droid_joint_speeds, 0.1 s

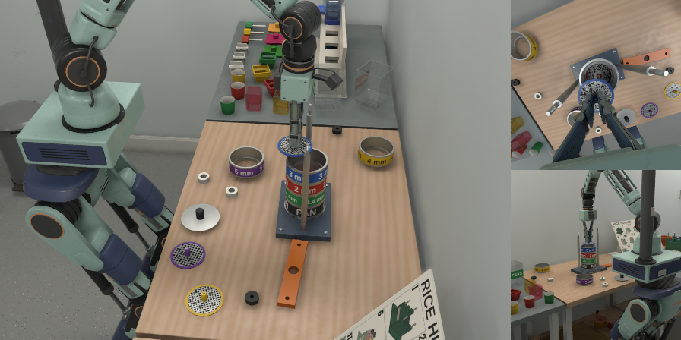R joints -30 34 -44 100 28 58 -20, 522 -21 219, -1 0 -100, -8 -100 0, 11. Torso joints 354. Base. Camera 568 -1011 934, -11 76 -64, 99 12 -2

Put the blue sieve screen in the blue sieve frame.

[0.20, 0.20, 0.08, -0.25, 0.08, 0.06, -0.07, 1.00, 0.000, 0.000, 0.000, 0.00]
